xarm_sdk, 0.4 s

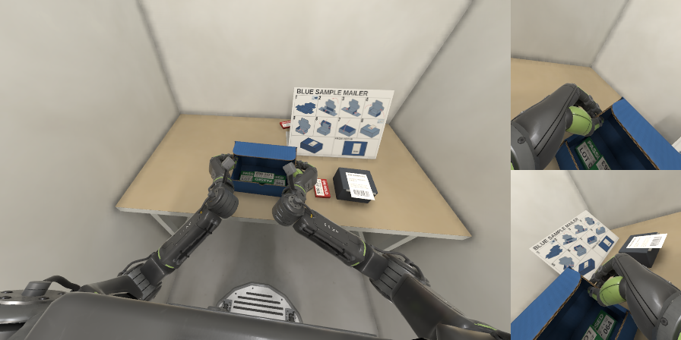R 526 -86 140, 88 30 -37, 34 -94 5, 0, tips 16 38 124, 21 52 125, 4 51 125, -12 48 121, -27 49 110. L 529 142 143, 86 -36 -37, -40 -91 -5, 0, tips 16 -38 124, 20 -53 125, 4 -51 125, -12 -51 121, -27 -49 109. Base. Head 7 49. Camera 98 9 584, 66 8 -75, 12 -99 0
right.set_servo_cartesian([526.4, -85.8, 139.6, 173.0, -67.9, 26.5])
right.set_gripper_position(0)
right.move_thumb(16.4, 37.9, 123.8)
right.move_index(21.3, 52.4, 125.2)
right.move_middle(4.0, 51.2, 124.9)
right.move_ring(-12.4, 48.2, 120.9)
right.move_little(-27.2, 49.1, 109.6)
left.set_servo_cartesian([528.7, 142.2, 142.9, -172.7, -68.3, -30.6])
left.set_gripper_position(0)
left.move_thumb(15.8, -38.3, 123.8)
left.move_index(20.1, -52.6, 124.6)
left.move_middle(4.1, -51.5, 125.1)
left.move_ring(-12.4, -50.7, 120.6)
left.move_little(-27.2, -49.4, 109.3)
base.move(0.0, 0.0, 0.0)
head.move(6.7, 48.7)

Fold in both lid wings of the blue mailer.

right.set_servo_cartesian([526.2, -83.0, 135.1, 173.0, -67.0, 27.1])
right.move_thumb(14.4, 51.9, 118.8)
right.move_index(20.0, 39.9, 119.7)
right.move_middle(4.5, 47.8, 123.3)
right.move_ring(-12.4, 47.2, 120.9)
right.move_little(-27.9, 49.7, 109.6)
left.set_servo_cartesian([529.8, 142.4, 141.8, -172.7, -68.1, -30.6])
left.set_gripper_position(60)
left.move_thumb(15.9, -33.1, 124.1)
left.move_index(20.2, -57.8, 124.6)
left.move_middle(4.0, -56.6, 125.1)
left.move_ring(-12.4, -55.7, 120.6)
left.move_little(-28.2, -54.4, 109.3)
base.move(0.0, -0.1, 0.0)
